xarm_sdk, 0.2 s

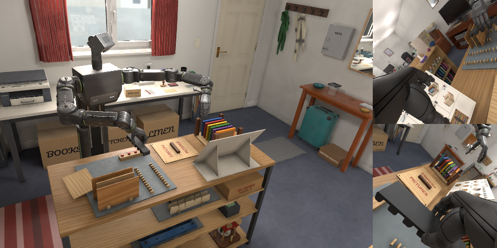R 565 -18 216, 0 0 -100, 5 100 0, 35, tips 13 14 104, 18 62 105, 3 62 105, -11 62 102, -23 58 92. L 623 424 316, 15 -15 -98, -69 69 -21, 81, tips 13 10 103, 18 -89 104, 3 -90 105, -11 -90 102, -24 -88 86. Base. Camera 1672 -730 1079, -63 61 -48, 66 75 9
right.set_servo_cartesian([565.0, -17.7, 215.6, -180.0, 0.0, 177.1])
right.set_gripper_position(372)
right.move_thumb(12.6, 13.9, 104.4)
right.move_index(17.8, 61.7, 105.1)
right.move_middle(3.1, 61.9, 105.5)
right.move_ring(-11.0, 61.9, 101.9)
right.move_little(-23.0, 57.6, 92.0)
left.set_servo_cartesian([622.6, 424.2, 316.2, -167.9, 0.2, -135.1])
left.set_gripper_position(850)
left.move_thumb(12.7, 10.3, 103.3)
left.move_index(17.7, -89.0, 104.3)
left.move_middle(3.4, -89.5, 105.3)
left.move_ring(-10.6, -90.1, 102.1)
left.move_little(-23.7, -87.9, 85.8)
base.move(0.0, 0.0, 0.0)

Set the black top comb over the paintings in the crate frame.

right.set_servo_cartesian([565.5, -17.8, 215.5, -180.0, 0.0, 177.1])
right.set_gripper_position(219)
right.move_thumb(12.1, 30.0, 101.4)
right.move_index(17.5, 53.0, 103.3)
right.move_middle(3.4, 57.3, 103.6)
right.move_ring(-10.7, 59.7, 102.4)
right.move_little(-23.1, 58.0, 92.0)
left.set_servo_cartesian([623.2, 424.1, 315.9, -167.9, 0.2, -135.1])
base.move(10.6, 46.9, 1.0)
